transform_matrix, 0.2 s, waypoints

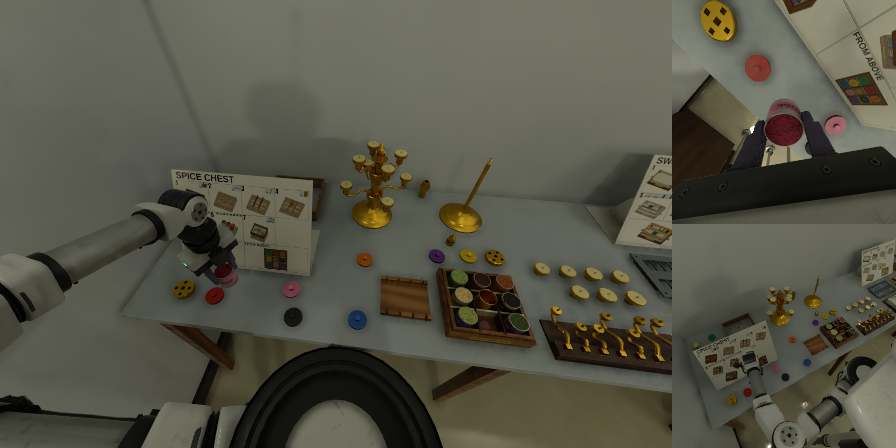R 579 284 147, -1 0 -100, 81 -58 0, 45. Base. Head 0 48. Camera 249 0 697, 67 0 -74, 0 -100 0
matrix: 0.581 0.814 -0.005 0.579 0.814 -0.581 0.000 0.284 -0.003 -0.004 -1.000 0.147; gripper: 0.045
base: 0.000 0.000 0.000
head: -0.001 0.839

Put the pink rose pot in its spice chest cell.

matrix: 0.602 0.798 -0.006 0.573 0.798 -0.602 -0.008 0.224 -0.010 0.001 -1.000 0.149; gripper: 0.035
head: 0.002 0.841
